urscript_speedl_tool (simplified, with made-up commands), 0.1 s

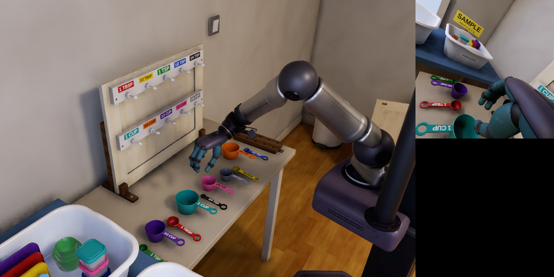R -10 729 990, -28 93 -25, -82 -37 -43, 26, tips 15 26 124, 24 67 125, 6 67 126, -10 40 67, -21 39 60. Base. Camera 904, 1 52 85, 100 -1 0

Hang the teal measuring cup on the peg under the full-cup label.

speedl(in_tool([0.038, 0.014, 0.085, 0.47, -0.01, -0.49]), a=5)
rq_move(185)
set_thumb([0.000, 0.000, 0.000])
set_index([0.000, 0.000, 0.000])
set_middle([0.000, 0.000, 0.000])
set_ring([0.000, 0.000, 0.000])
set_little([0.000, 0.000, 0.000])
set_base([0.000, 0.000, 0.00])
